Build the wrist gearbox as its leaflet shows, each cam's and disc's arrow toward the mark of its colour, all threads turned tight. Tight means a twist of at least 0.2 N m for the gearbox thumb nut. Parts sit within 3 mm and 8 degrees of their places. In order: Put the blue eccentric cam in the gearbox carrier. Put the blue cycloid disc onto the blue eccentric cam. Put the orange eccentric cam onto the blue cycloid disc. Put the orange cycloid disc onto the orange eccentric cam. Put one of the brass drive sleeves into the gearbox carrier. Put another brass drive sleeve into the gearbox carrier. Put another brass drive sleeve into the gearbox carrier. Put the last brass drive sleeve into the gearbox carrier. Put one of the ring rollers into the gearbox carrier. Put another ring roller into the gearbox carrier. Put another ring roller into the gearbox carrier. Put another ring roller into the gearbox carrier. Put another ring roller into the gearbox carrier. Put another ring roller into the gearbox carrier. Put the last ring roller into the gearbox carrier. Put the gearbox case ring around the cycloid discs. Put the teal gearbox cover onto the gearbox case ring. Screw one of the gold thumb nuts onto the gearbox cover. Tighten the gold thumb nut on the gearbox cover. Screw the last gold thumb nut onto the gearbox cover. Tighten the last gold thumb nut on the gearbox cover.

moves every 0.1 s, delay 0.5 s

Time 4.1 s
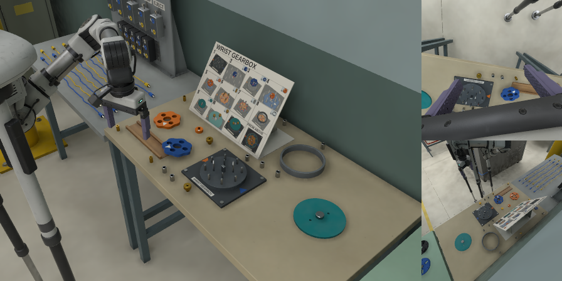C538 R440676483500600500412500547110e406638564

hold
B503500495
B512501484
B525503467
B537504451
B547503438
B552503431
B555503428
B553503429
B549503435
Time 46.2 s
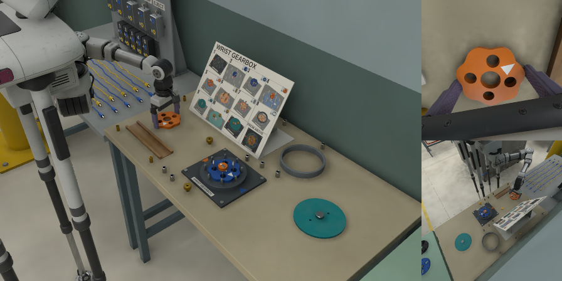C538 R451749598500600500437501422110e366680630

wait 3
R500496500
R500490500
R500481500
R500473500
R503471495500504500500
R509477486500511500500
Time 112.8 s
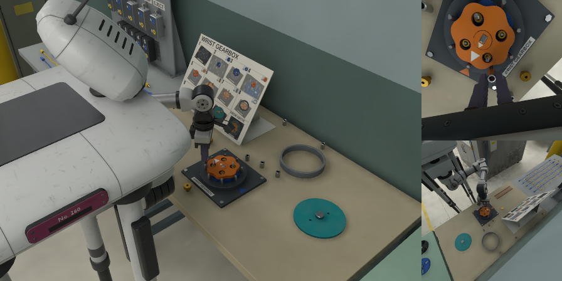C538 R491730517500600499489499401015e401680511

R499507501
R500509501
R500509500
R500511500
R500513500
R500510500
hold
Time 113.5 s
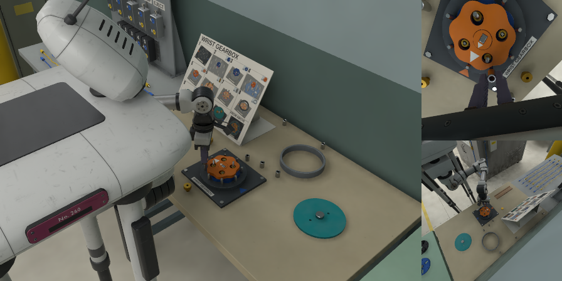C538 R491733517500600499489499401015e400681511

hold
hold
R500500500500500500510
R500500500500500500507
hold
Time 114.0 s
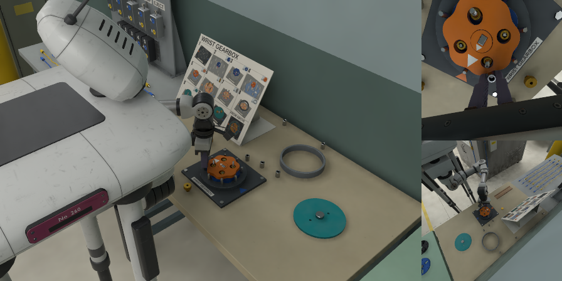C538 R491737517500600499489499401015e400683511

hold
R500494500
R500484500
R495479499500497500500
R485482497501492500500
R476491496501486500507
R469499495500484500500
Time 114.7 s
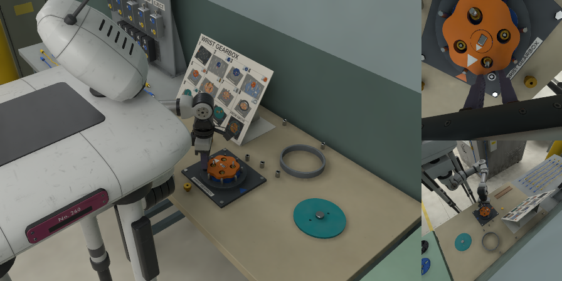C538 R491737517500600499489499401025e400683511

R466506494500483500500
R465509493500483500500e470509466
R466510493500483500500e472511465
R467511493499483500500
R472512495500485501500
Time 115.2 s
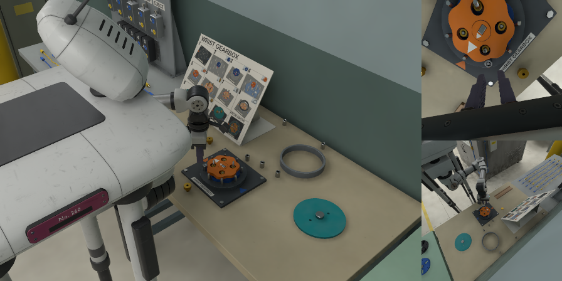C538 R482730516500600500505500400029e393679504

R480514497500488501500
R489511498500493500500
R495506499
hold
hold
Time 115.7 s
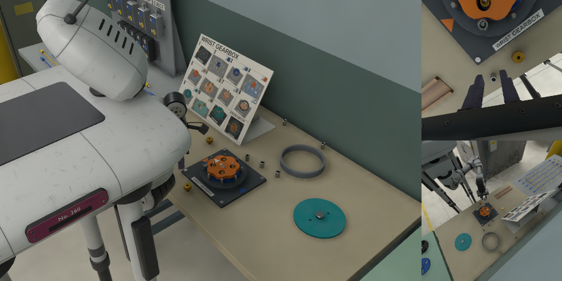C538 R467734513501600500532500405029e379684486

hold
Re502506502
Re502514502
Re502523502
Re503526502
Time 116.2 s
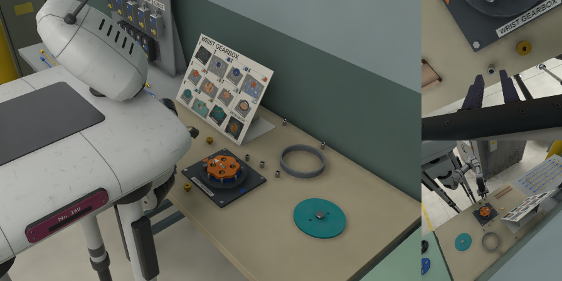C538 R463738512501600500540500408029e377685482

R499507500e505531501
R499514501e505528499
R499519500e503525496
R500516500e502520496
R500510500e503514498
hold
